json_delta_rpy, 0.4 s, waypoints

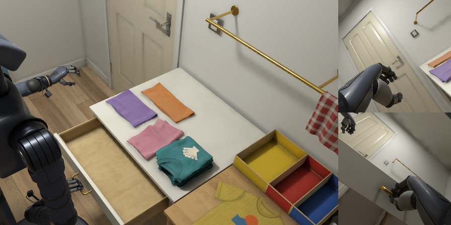R 235 -34 720, 90 0 -44, 44 1 90, 0, tips 17 44 123, 24 51 124, 5 47 124, -12 52 121, -27 57 109. L 499 422 910, 77 -3 -64, -64 -3 -77, 38, tips 15 -20 124, 21 -73 125, 4 -74 125, -13 -74 122, -28 -75 109. Base. Camera -108 -979 2095, 49 53 -69, 77 -63 6

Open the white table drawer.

{"right": {"position": {"x": -13.2, "y": 0.0, "z": 2.5}, "rotation": {"roll": 1.0, "pitch": -0.2, "yaw": -0.1}, "thumb": {"thumb_x": 3.5, "thumb_y": 33.5, "thumb_z": -19.6}, "index": {"index_x": -5.0, "index_y": -16.0, "index_z": -8.1}, "middle": {"middle_x": -0.3, "middle_y": -6.2, "middle_z": -3.6}, "ring": {"ring_x": 0.0, "ring_y": -3.1, "ring_z": -1.8}, "little": {"little_x": -0.3, "little_y": -4.0, "little_z": -0.7}}, "left": {"position": {"x": -1.2, "y": 0.5, "z": 1.2}, "rotation": {"roll": 0.0, "pitch": -0.2, "yaw": 0.3}, "thumb": {"thumb_x": -0.1, "thumb_y": 0.4, "thumb_z": -0.1}, "index": {"index_x": 0.0, "index_y": 0.1, "index_z": 0.0}, "middle": {"middle_x": 0.0, "middle_y": -0.1, "middle_z": 0.0}, "little": {"little_x": 0.3, "little_y": -0.3, "little_z": 0.3}}, "base": {"forward": -0.1, "left": 0.0, "turn_left": 0.0}}
